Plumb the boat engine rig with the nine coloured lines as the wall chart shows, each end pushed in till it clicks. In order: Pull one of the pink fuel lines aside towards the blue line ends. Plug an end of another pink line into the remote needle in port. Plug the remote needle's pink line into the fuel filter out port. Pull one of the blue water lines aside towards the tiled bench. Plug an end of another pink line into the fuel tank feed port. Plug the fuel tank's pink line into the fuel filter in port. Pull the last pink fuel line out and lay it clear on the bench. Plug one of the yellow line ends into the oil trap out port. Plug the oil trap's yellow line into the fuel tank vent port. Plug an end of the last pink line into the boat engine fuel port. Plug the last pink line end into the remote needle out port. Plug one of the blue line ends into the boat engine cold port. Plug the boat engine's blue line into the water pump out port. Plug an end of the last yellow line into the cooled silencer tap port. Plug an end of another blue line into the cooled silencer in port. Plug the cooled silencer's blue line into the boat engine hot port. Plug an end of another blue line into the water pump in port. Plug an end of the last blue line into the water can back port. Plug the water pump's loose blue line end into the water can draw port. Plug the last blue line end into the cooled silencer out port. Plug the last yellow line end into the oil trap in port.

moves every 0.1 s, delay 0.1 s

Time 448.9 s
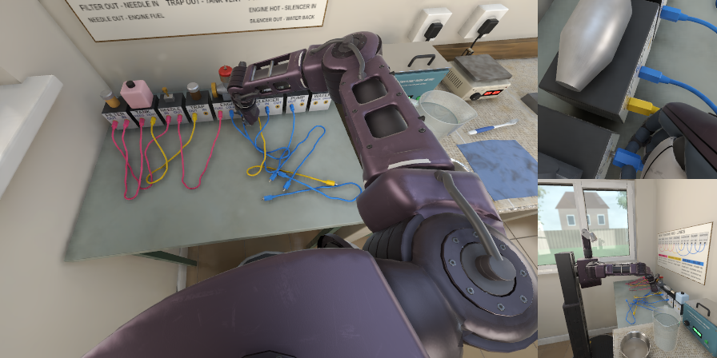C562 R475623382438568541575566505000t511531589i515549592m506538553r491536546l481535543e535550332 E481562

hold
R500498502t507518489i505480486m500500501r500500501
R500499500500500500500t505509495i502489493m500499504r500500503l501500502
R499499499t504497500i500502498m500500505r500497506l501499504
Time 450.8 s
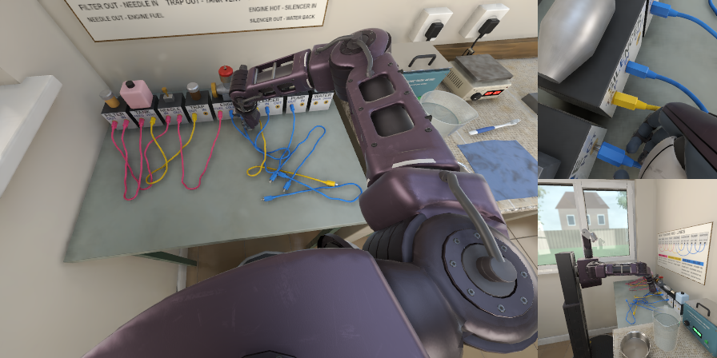C562 R475623377437569537575566505007t514525591i515554592m506536562r491534555l482532550e538549331 E481562

Rt500502500i501494500
Ri501494500
Rt500497500i501494500
Rt500499499i500498498
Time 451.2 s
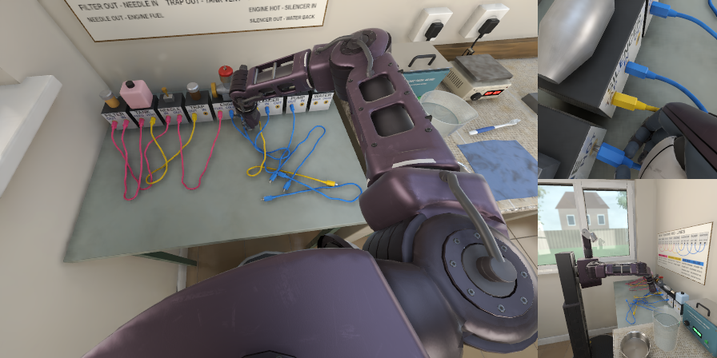C562 R475623377437569537575566505002t515528591i515549593m506536562r491534555l482532550e538549331 E481562

Rt501503497i501496496m500500498r500500499l501501498
Rm500500497r500500497
Rt501506498i501495497l501500498
R499500499m500500497r500500498l501500498
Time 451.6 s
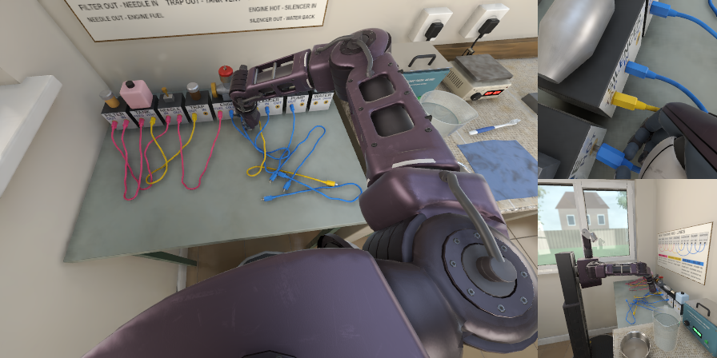C562 R475623377437569537575566505002t515527590i516547591m506536560r491534553l482533549e538549331 E481562

R499502498r500500498
R499503498i501494497m500500497r500500498l500500498
Rt500506498i501493497r500500498l500500498
Rt500505498i501495498m500500497r500500498
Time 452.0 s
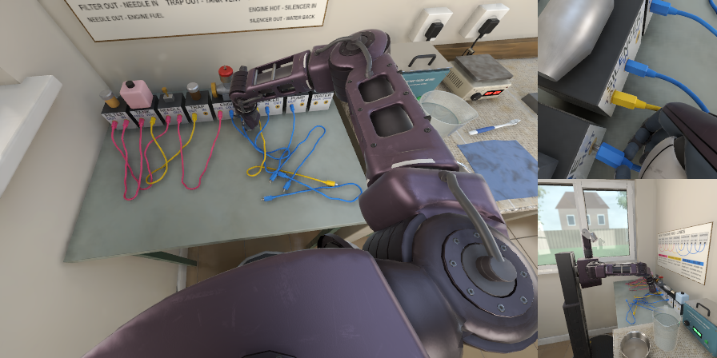C562 R475624377437569537575566505001t515528590i516546591m506536557r492534551l482533546e537549331 E481562

R499499499i501495498r500500498l500500498
Ri501495498m500500498r500501498
Rt501506498m500501498l500501498
R500497500
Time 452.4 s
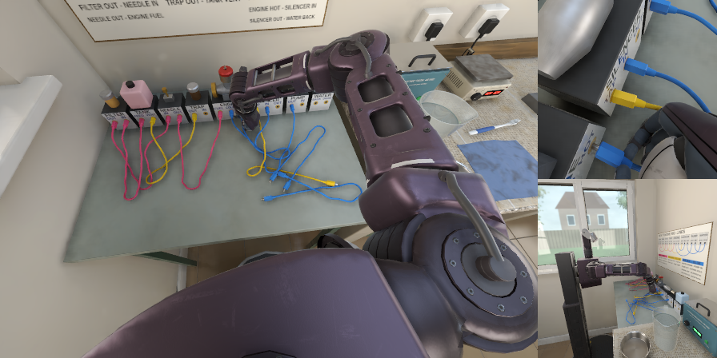C562 R475624376437569537575566505001t515528590i516545591m506537554r492534549l482533544e537549331 E481562

R501494502
R501493504t500507497i501494497r500501499l500501499
R500495507t501508496i502492496
R499498508t501509496i502491495l500501500
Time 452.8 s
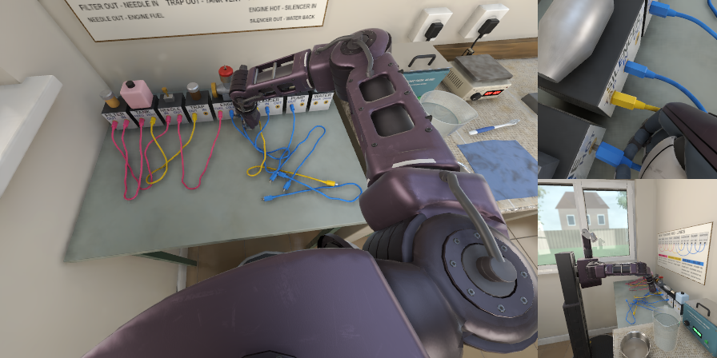C562 R475622377437569537575566505000t514529591i516546592m506537553r492535548l482534543e538549332 E481562

R498498510t501510495i501489494
R497498511t501512494i498488493
Rt503513493i499487491
hold
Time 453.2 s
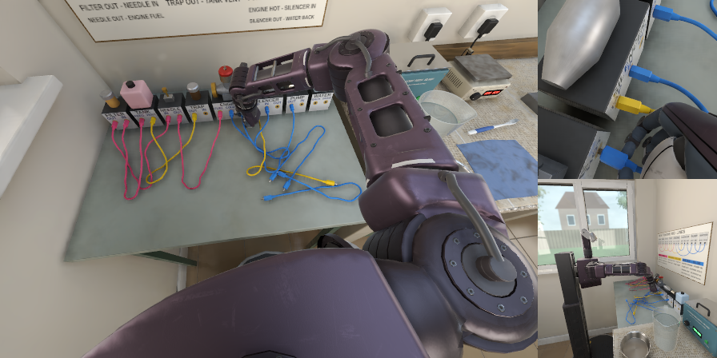C562 R475622379437569537575566504001t511528591i516547592m506537553r492536547l482535543e537549332 E481562

R498499505i502487492
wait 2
R499500503
R499500502
R499500503
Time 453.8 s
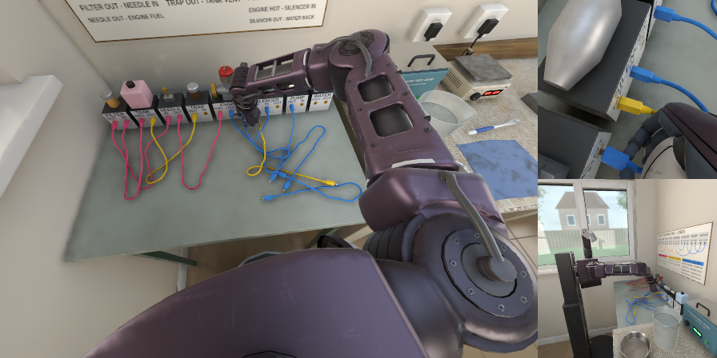C562 R476622379437569537575566505001t511528590i516546592m506537553r492536547l482535543e537549332 E481562

R499500506
R499499507
R499499509
R498500510
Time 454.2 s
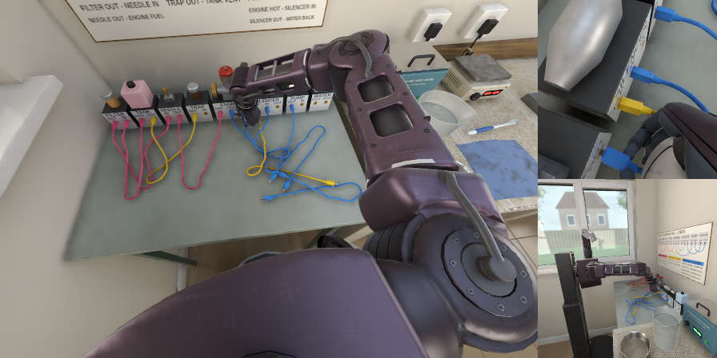C562 R476622380437569537575566505001t510528590i516546592m506537553r492536547l482535543e537549332 E481562

hold
R497500509
hold
R498500508
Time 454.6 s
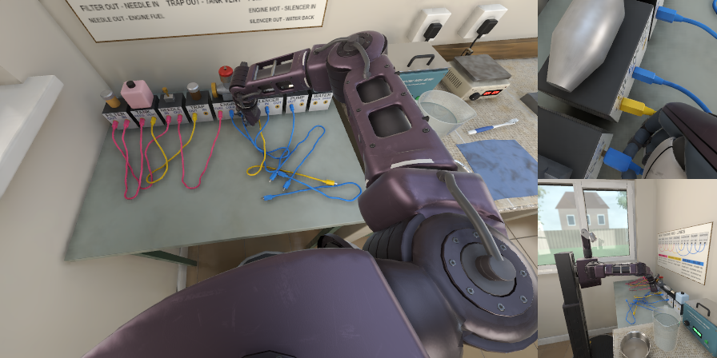C562 R475622380437569537575566505001t508528590i516547592m506537553r492536547l482535543e536550333 E481562

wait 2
R499499503t507511495i502489494m500500501
R499499500t507505498i501497497m500499504r500499503l500500502
R499499499t506498500i499505499m500500505r500498507l501497504
R499499499t505495500i499509500m500499507r500500505l501498506
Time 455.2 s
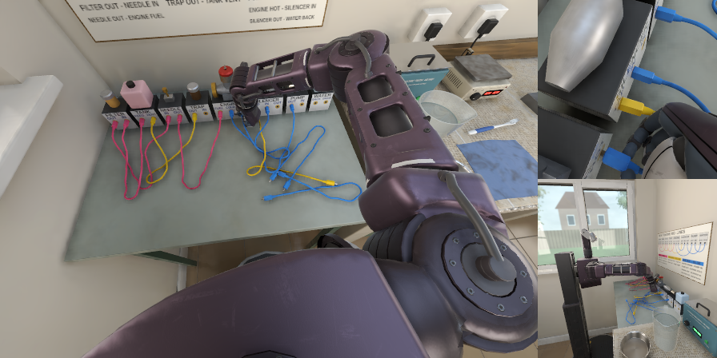C562 R476622379437569537575566505001t510528590i516547591m506537555r492535549l482535544e537549332 E481562

R499499496i498508501m499500506r500500503
R499500492t503497500i499506500r500500502l500500503
R500500492t501499500i499504500
R500499495i499503500m500500501
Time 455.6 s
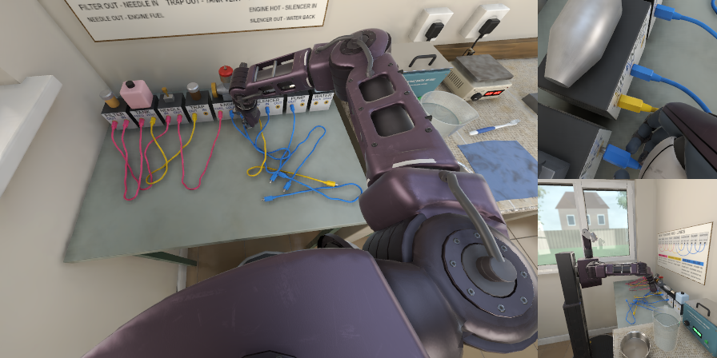C562 R475622377437569537575566505011t515523590i514556591m505537562r492534554l482533549e538549331 E481562

Rt499501500r500500501
hold
Ri500499500
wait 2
R500499498i500499500
hold
Ri500499500
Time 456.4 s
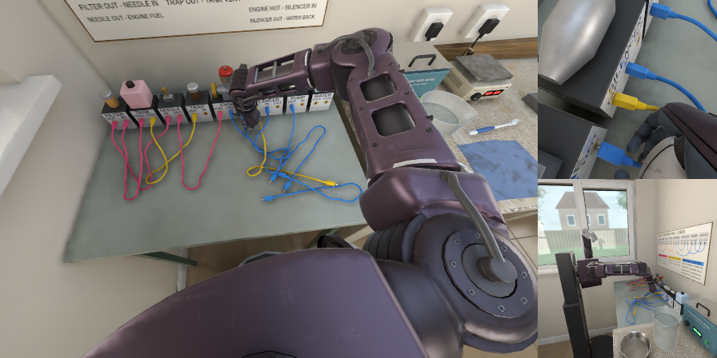C562 R476622377437569537575566505009t514524590i514556592m505536562r492534555l482533550e538549331 E481562

hold
R500499499
Ri500499500
Rt500504500i500495500
hold
Ri500495500
Rt500502500i501495500
Ri501495500
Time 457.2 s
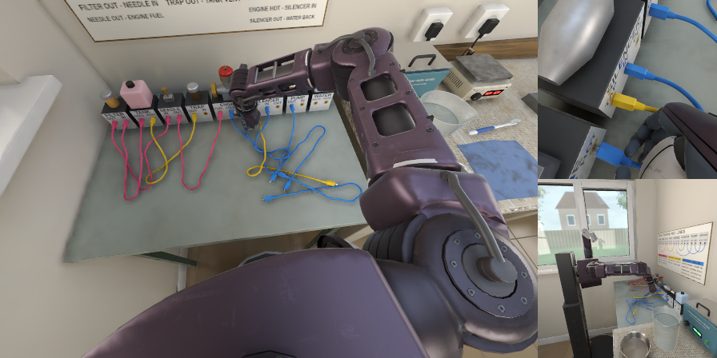C562 R476622377437569537575566505003t514528590i515551592m505536562r492534555l482533550e538549331 E481562

Rt500497500i501495500
hold
Rt500502499i500497498m500500499
Rt501508497i501494495m500500498r500500498l500500498
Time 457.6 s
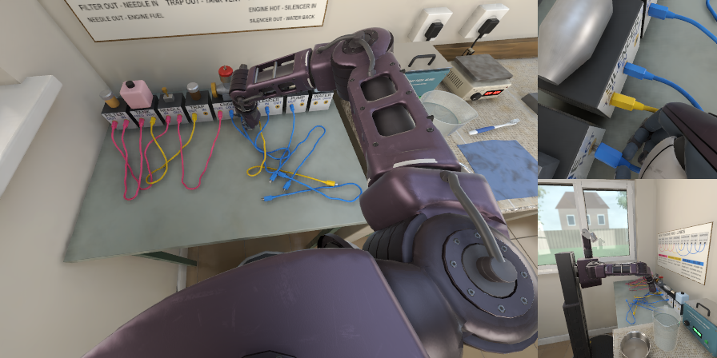C562 R476622376437569537575566505003t514526590i516547592m505536562r492534555l482533550e538549332 E481562

Rt501512495i502491493m500500497
Rt501511495i502490494m500500497r500500498l501500498
Rm500500497r500500498l501500498
R499500499m500500497r500500498
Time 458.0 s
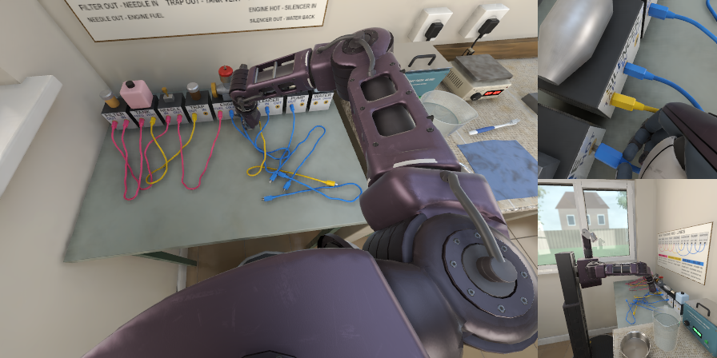C562 R476622377437569537575566505000t515530590i516546591m505537559r492534553l482533548e538549332 E481562

R498502499t501511495i502489494r500500498l500500498
R498503499m500500497r500500498l500500498
Rt501508497i501492496r500500498
Rt501505498i501495497m500500498r500500498l500500498
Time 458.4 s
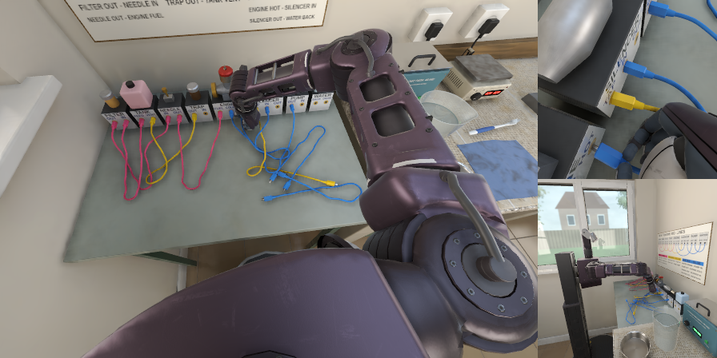C562 R475623376437569537575566505000t514530590i516546592m505537555r492534550l482533545e538549331 E481562

Rm500501498r500500498l500501498
hold
Rr499501499
R499499500
R500497502
R500496504i501494497r500501499l500501500
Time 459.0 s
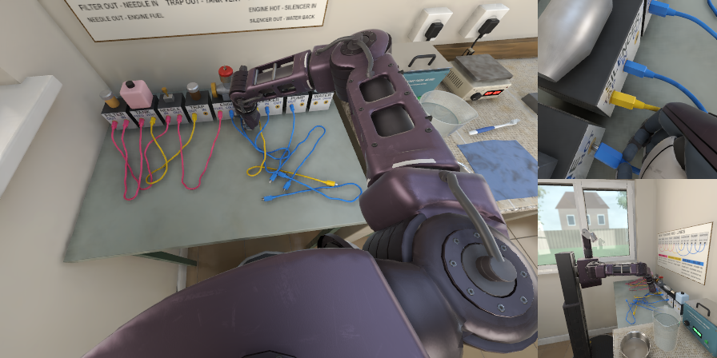C562 R475623376437569537575566505000t514530590i516546592m505538553r491535548l482534543e538549332 E481562

R500496506t501506497i501493496
R499497509t502508496i502491495r500501499
R499498511i502490494
R498499511t502510495i502489494
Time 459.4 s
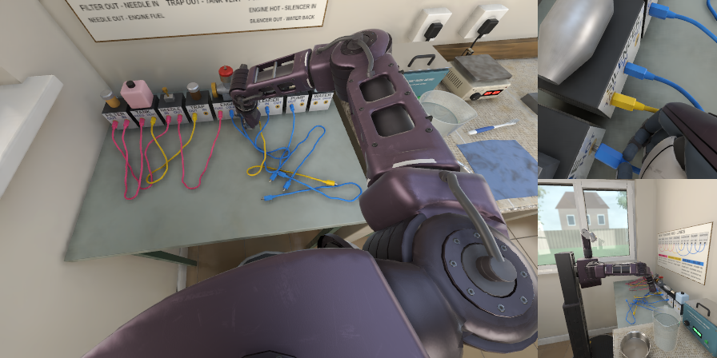C562 R476622377437569536575566504000t514530590i515546592m505538553r491536547l482535543e538549332 E481562

Rt502511494i503488492
hold
hold
R501497506
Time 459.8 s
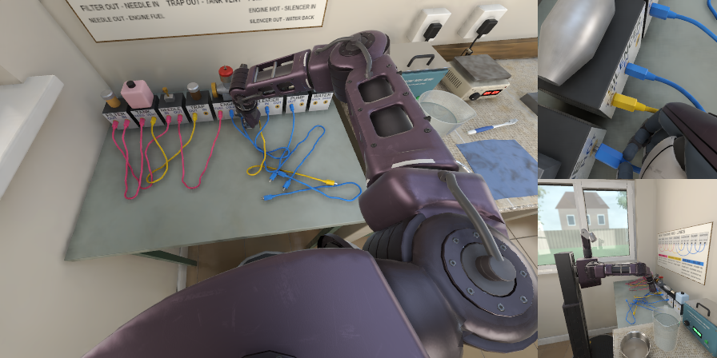C562 R475622378437569536575566504000t514531590i515546592m505538553r491536547l482535543e537550333 E481562

R503495502
R502496503
R500498506
R499498508
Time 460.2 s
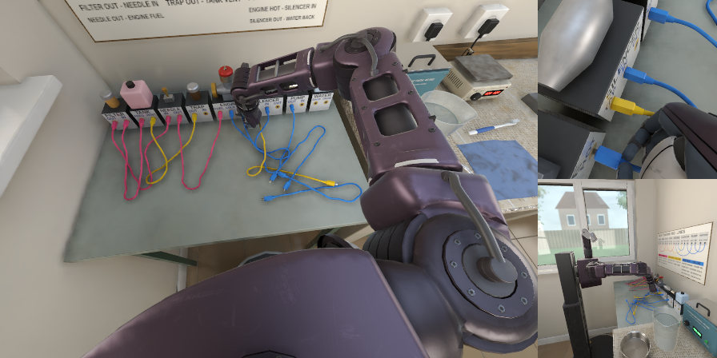C562 R476621377437569536575566505000t514531590i515546592m505538553r491536547l482535543e539549332 E481562

R499497510
R498499511
R497501511
hold
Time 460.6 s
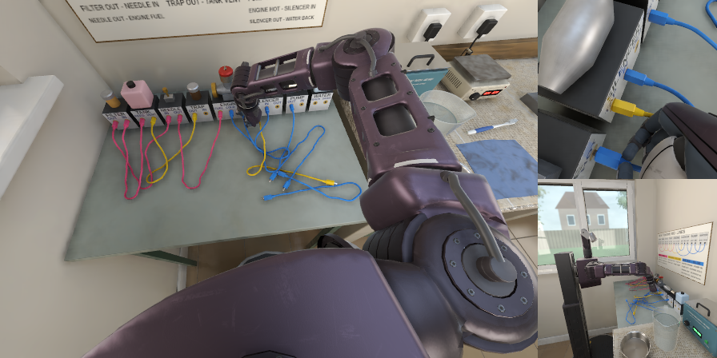C562 R476621379437569537575566505000t514531590i515546592m505538553r491536547l482535543e538549333 E481562

hold
hold
hold
R499498503500500500500t502510495i502489494
R500499499t502504497i501496497m500499504r500500501l500500502
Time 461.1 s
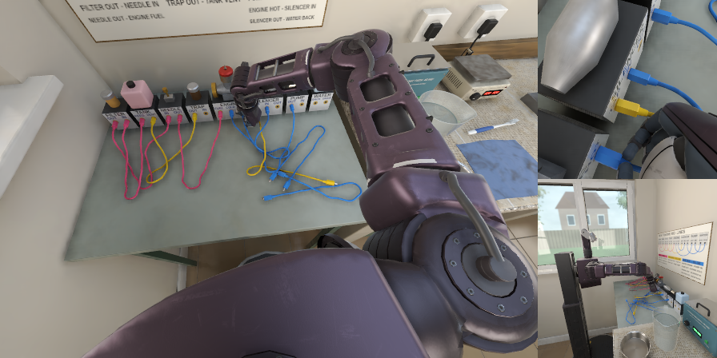C562 R476621379437569537575566505000t514531590i515546592m505538553r491536547l482535543e538549332 E481562

R500499498t501497500i500504500m500498507r500498506l501498504
R501497498t501495500i499507500m500500506r500498507l500499504
R504492495t500494501i498508501m500500503e506491500
R509486490500498499500i499507500m500501503r500500503l500500501
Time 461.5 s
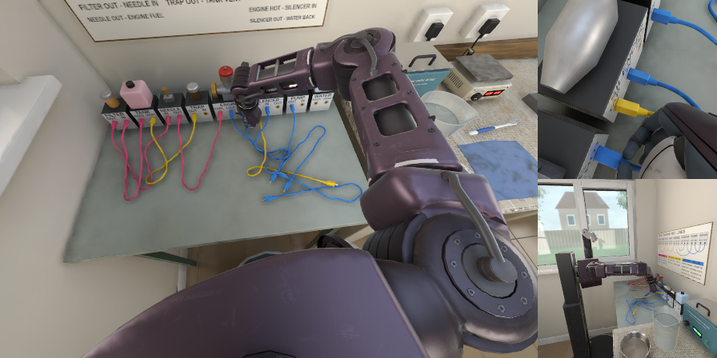C562 R477621378437569537575566505003t515528590i515550591m505536560r492534553l482534547e540548331 E481562

R514483484500492497500t500498500i499505500m500500502l500500501
R517484480501484495500i499504500m500500502l500500501
R516487479502476493500l500500501
R512492479502471491500i500499500
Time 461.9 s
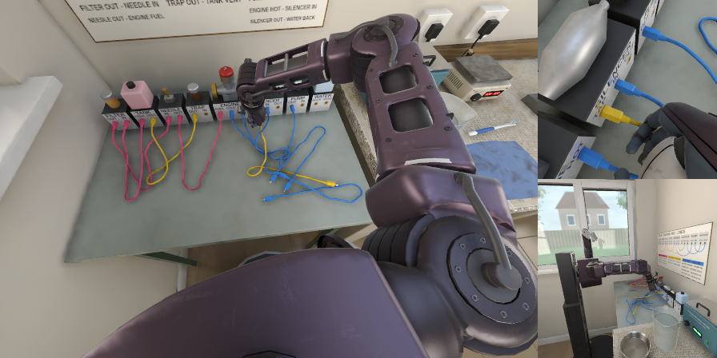C562 R482616372435571528576563516009t515525590i514556592m505536562r492534555l482534548e548542330 E481562

R511494479503469491500t500501500i500497500
R511495479504469491500l501500501
R512495479506469492500e518489494
R512497478507469492500
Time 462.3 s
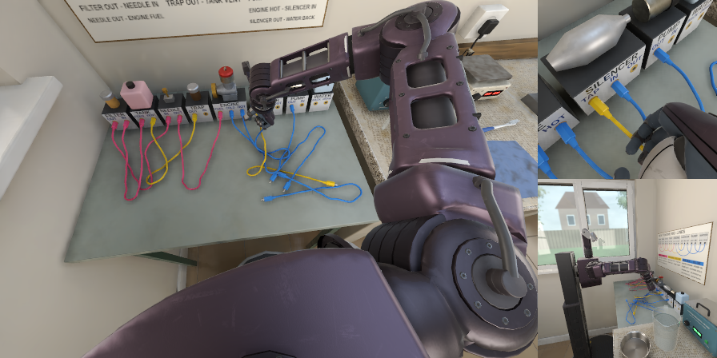C562 R487614363438578504569552551007t515525590i515554592m505536562r492534555l482534549e556538328 E481562

R511498478507468493500l500499501e524497492
R511498478507468494500e525506492
R511498478508468495500e528505490
R511499478509469496500e528509489
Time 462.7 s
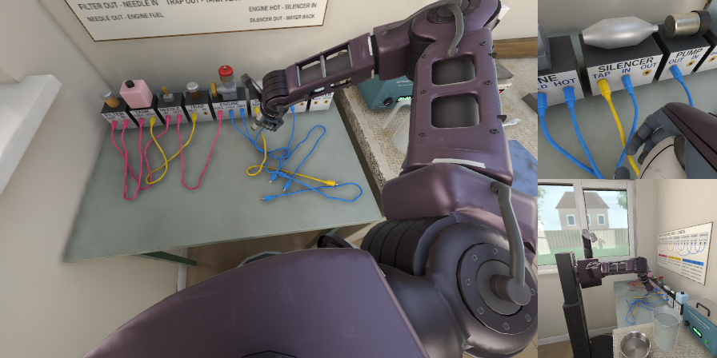C562 R491612355446583489548541578007t515526590i515554592m505536562r492534555l482533550e563537326 E481562

R510500478509469497500e528509488
R511500478509469498500
R511501477510468500500e530511483
R511503477510468501500e531514481
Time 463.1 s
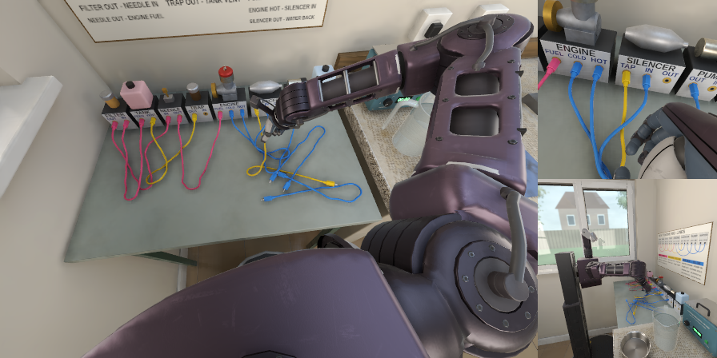C562 R497613345458588478506527596007t515526590i515554592m505536562r492534555l482533550e576542320 E481562

R511506477510468502500e530515480
R511507478509469502500e525513481
R511510477509468503500e524512481
R511511477508468504500e522512480
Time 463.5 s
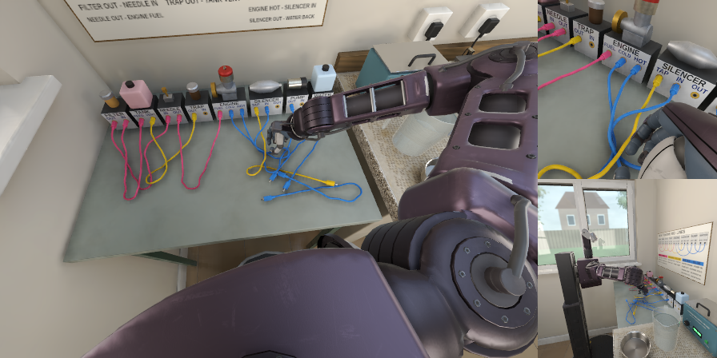C562 R501615337466590474468515594007t515526590i515554592m505536562r492534555l482533550e585545314 E481562

R512512477508468505500e519509482
R511512479507470506500e515507485
R507507487505481504500
R502503495
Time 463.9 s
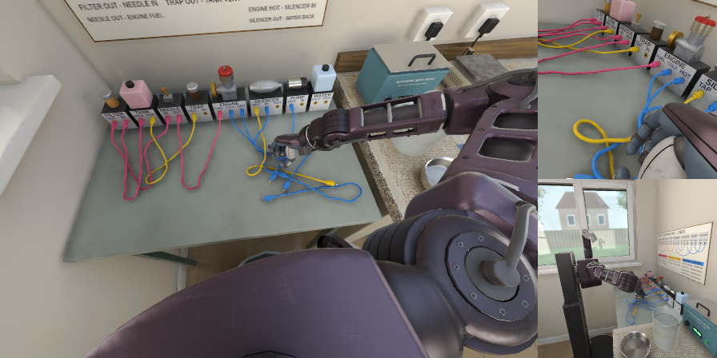C562 R507620328472591470429501570007t515526590i515554592m505536562r492534555l482533550e593550307 E481562

R499500498501498500500
R498500499
hold
hold
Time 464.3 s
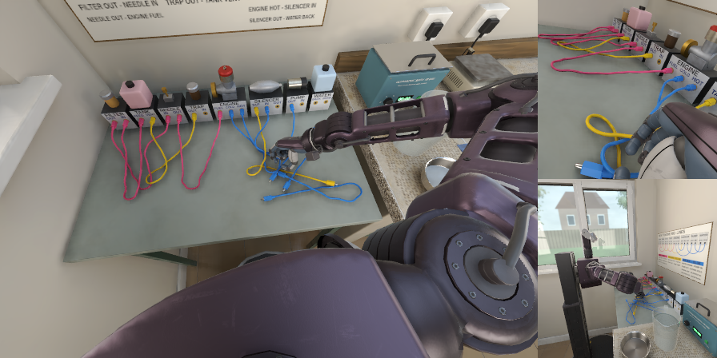C562 R507620327472591470426500567007t515526590i515554592m505536562r492534555l482533550e593549307 E481562

hold
hold
R499500500
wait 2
R498500499
hold
R499500499
R497503496503494498500
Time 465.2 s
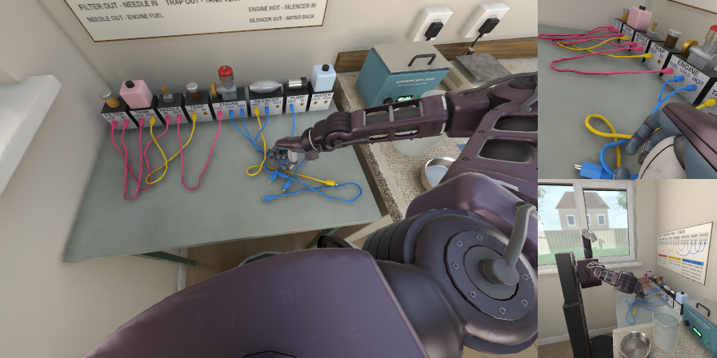C562 R507620328472591470426500567007t515526590i515554592m505536562r492534555l482533550e592550307 E481562

R492509490508484494500
R488514486511478491500
R487517486512477492500
R491517490509483494500
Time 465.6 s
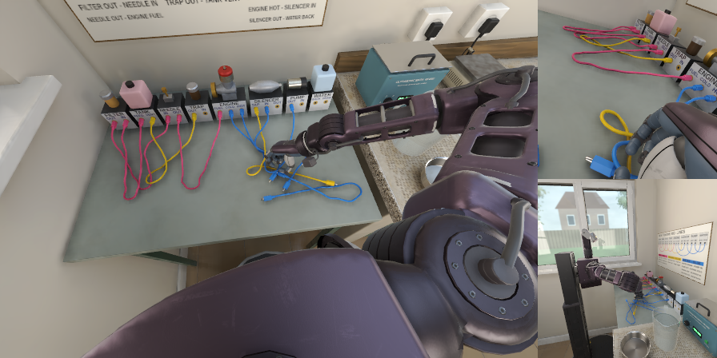C562 R505623325483595475415500553007t515526590i515554592m505536562r492534555l482533550e588550311 E481562

R496516494505491497500
R499511497
R500506498
hold
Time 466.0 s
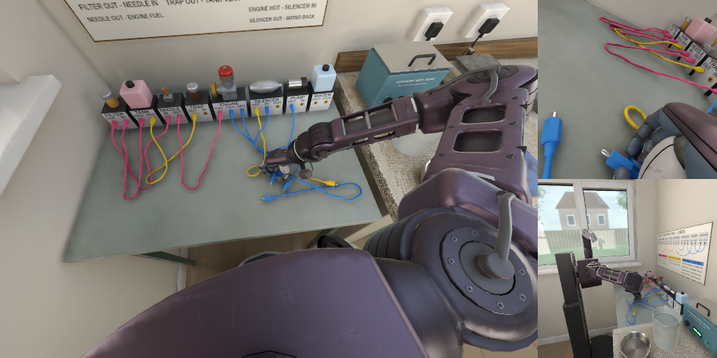C562 R503629322492598481408500539007t515525590i515554591m505536562r492534555l482533550e584552314 E481562

hold
Rt500499500i501495500
hold
Ri500499500
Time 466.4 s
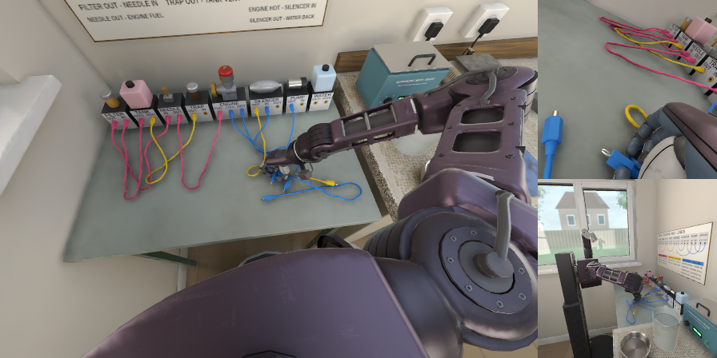C562 R503629322492598481408500539007t515525590i515553591m505536562r492534555l482533550e584552314 E481562

R500502499t500505499i500497498m500500499l500500499
Rm500500498r500500499l500500498
Rt500505499i501496499r500500498
R499500500
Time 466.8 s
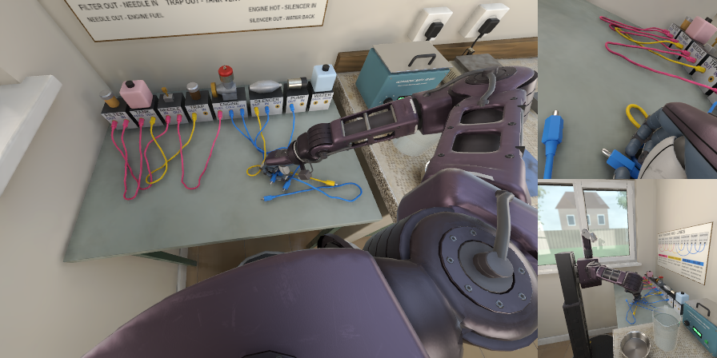C562 R503630322492598481408500539004t515527589i515551590m505536561r492534555l482533549e584552314 E481562

Rm500500499
Rt500503499
Rt500504499i500497499m500500499r500500499l501501499
Rt500505499i500496499m500500499
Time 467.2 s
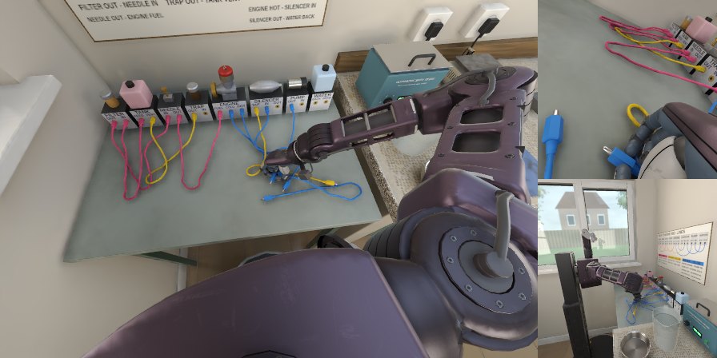C562 R503630322492598481408500540003t515528590i516550590m505536560r492534553l482533548e584552314 E481562

Rt500506498i500495498m500500498r500501498l500501498
Rt500507497i501494498m500500498
Rt500508497i501493497m500500498r500500498l500500498
R499498500m500500498r500500498l500500498
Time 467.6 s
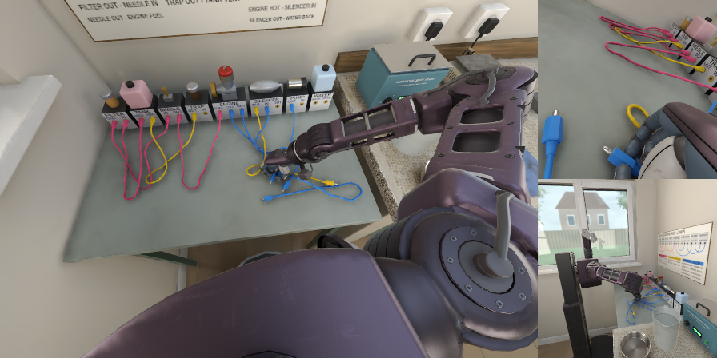C562 R503630322492598481408500540002t515528590i515550591m505536558r492535552l482534546e584552314 E481562

R499491499t501509496i502492496
R499481499t501510495i502491495m500501498r500501498l500501499
R499469499t501511495i502490495l500501499
R500468499m500501498r500501498l500501499
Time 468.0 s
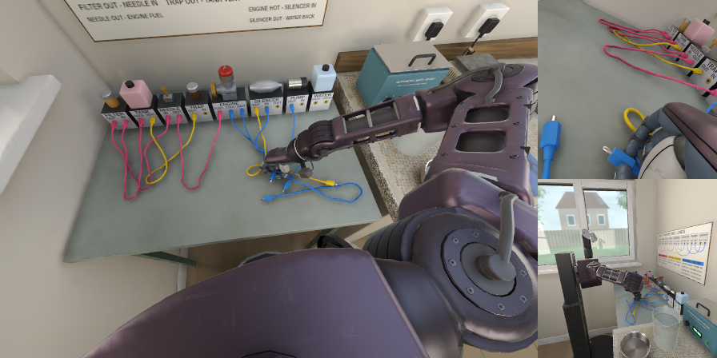C562 R503625322492598481408500540002t515529590i516550591m505537555r492535549l482534544e586549313 E481562

R499480499
hold
R499500499
hold
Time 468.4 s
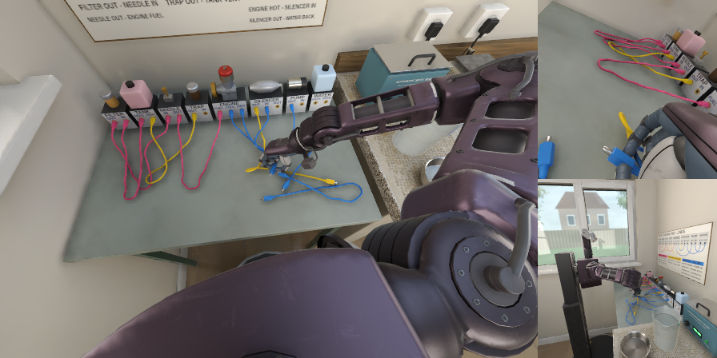C562 R503618322492598481408500540002t515529591i516550592m505538554r492536548l481535544e587546312 E481562

hold
hold
R509499491492507496500
R519499482483515493500
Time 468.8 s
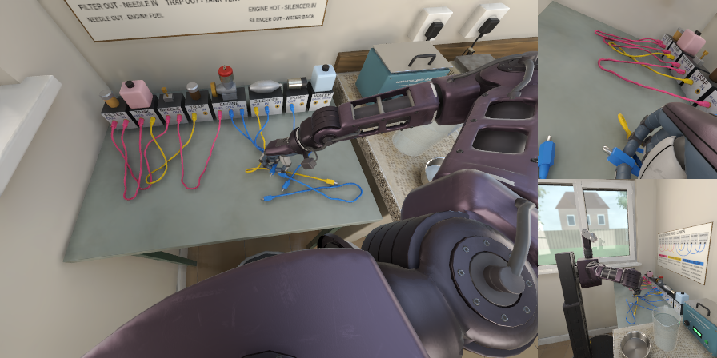C562 R503618322492598480408501540002t515529591i516550592m505538554r492536548l481535544e588546311 E481562

R525499476478519491500
R524499477479519492500e518504482
R515499485486512495500t502513493i502487493m500500499l500500499e513505487
Ri501488493r500501499e505503493
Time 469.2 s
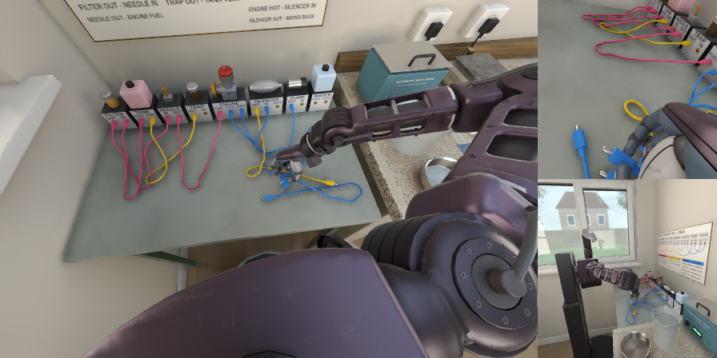C562 R513617313494589456422524558002t515529591i516550592m505538554r492536548l481535543e594547305 E481562

Rt501511494i502490494
hold
hold
R491490507498513498500
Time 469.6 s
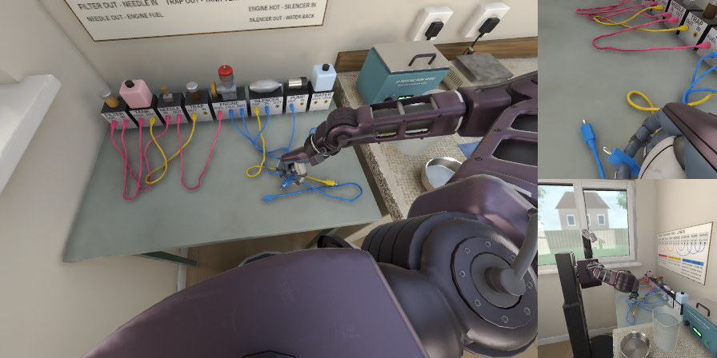C562 R513617312494588453423526559002t514529591i515550592m505538553r492536547l481535543e594547305 E481562

R483481515496526495500
R478475519494533494500
R478476519493533495500t502513493i503487493
R482478521493533497500t502515491i503485491
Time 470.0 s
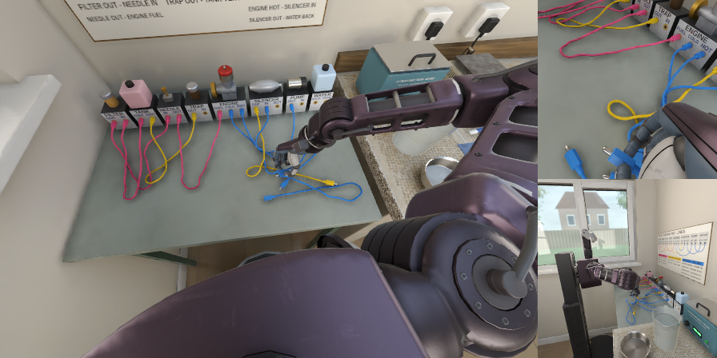C562 R507610318484586452448534578002t514529591i515550592m505538553r492536547l481535543e589544310 E481562

R486481522494534497500t503517489i504484489
R492486525494534498500t502519488i504482487
R498492528495534499500t503521486i505480485
R504498532496534499500t503522485i505479484
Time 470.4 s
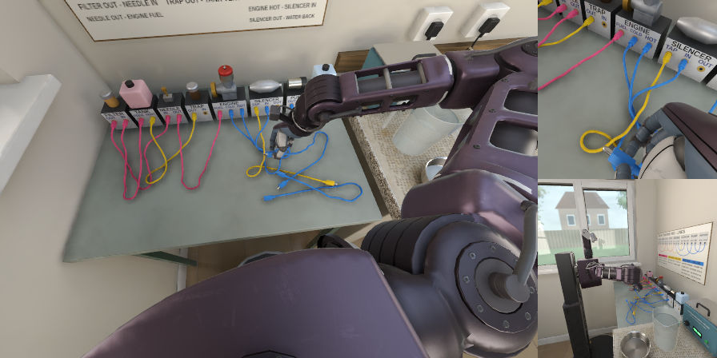C562 R502603326467583455484542589002t515529590i515550592m505538553r492536547l481535543e586541313 E481562

R509501533497534499500t503520487i504481486e496497503
R510502534497534499500t502516490i503484489m500500499
R511502534497534500500t501512494i502488493
R512501534497534500500
